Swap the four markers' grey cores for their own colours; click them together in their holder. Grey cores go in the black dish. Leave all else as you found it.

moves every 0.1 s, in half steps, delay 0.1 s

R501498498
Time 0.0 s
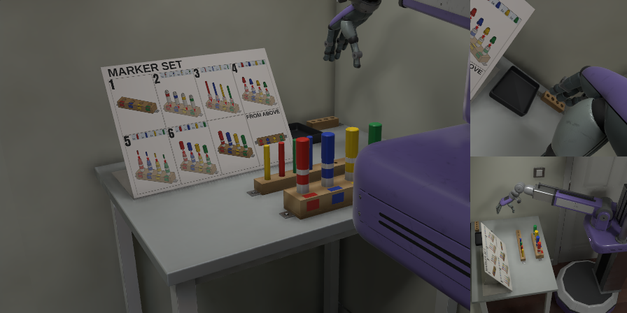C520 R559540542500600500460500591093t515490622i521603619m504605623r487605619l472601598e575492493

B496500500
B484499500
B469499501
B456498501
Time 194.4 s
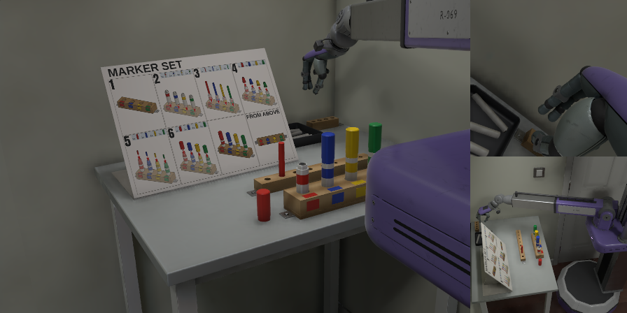C520 R548565586492598515454483587021t516529622i524566623m506566623r492532578l482532570e570518531

B485500500
R502494496 B470499500
B456499500
B447499500
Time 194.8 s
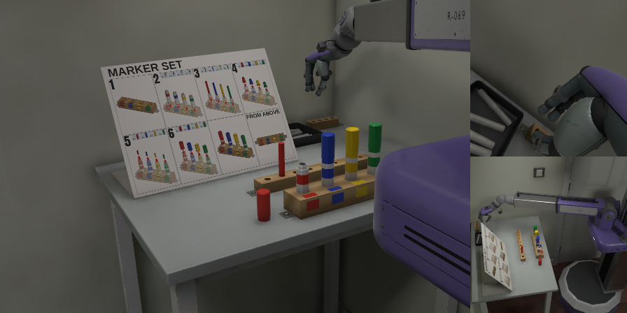C520 R550565581492599515454483587021t516529622i524566623m506566623r492532578l482532570e573518525

B444499499
B446499499
B453499500
B464499500
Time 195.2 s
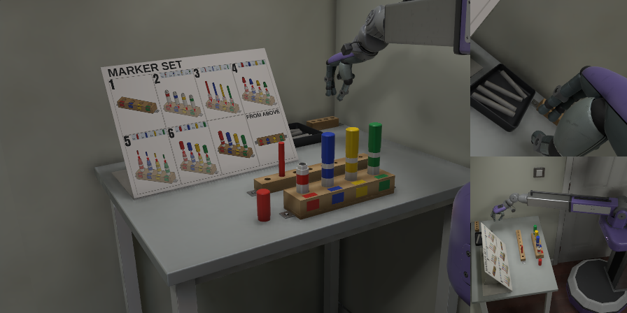C520 R561564559492598515454483587021t516529622i524566623m506566623r492532578l482532570e583518504

B479500500
hold
hold
hold
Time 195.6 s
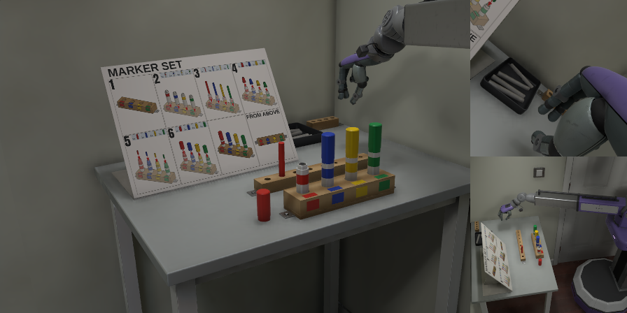C520 R565564549491598515454482587021t516529622i524566623m506566623r492532578l482532570e587518495

hold
hold
R498496470498498499500t499498500i500502500m500502500
R492496439496498498500
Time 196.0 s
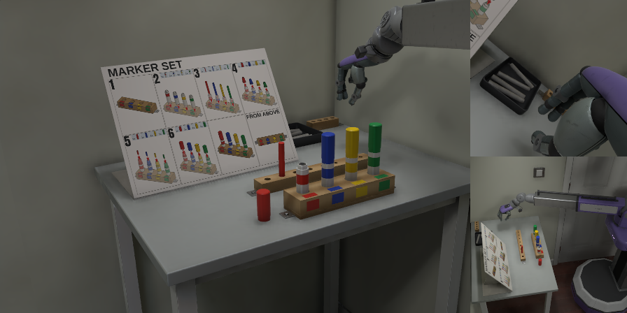C520 R565565550492598515454483587021t516529622i524566623m506566623r492532578l482532570e587518495

R482496411495496497500t500498500m500502500
R468496397495496497500
R451498400493496496500
R432498405493494496500
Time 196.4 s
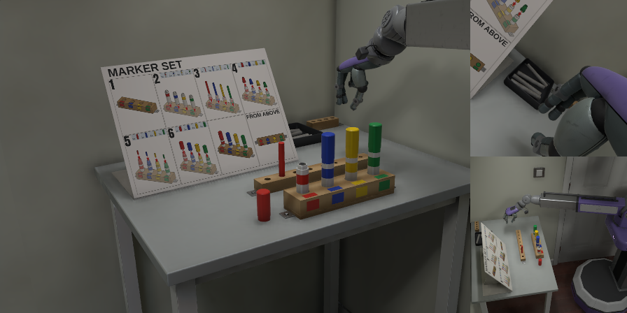C520 R561564534493599512452486586026t515527622i524568623m506568623r492532578l482532570e584516481

R421498419491494495500
R411498425491494495500
R405498432493496496500
R404496433493496496500
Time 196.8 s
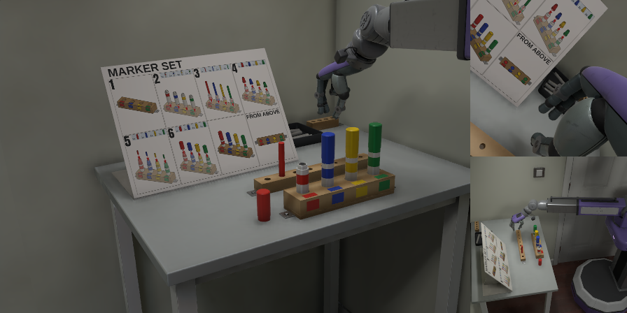C520 R545565517496600507448492585026t515527622i524568623m506568623r492532578l482532570e570515467

R406496434493494496500
R411498437493494496500
R429498446495496497500
R448498461496498498500
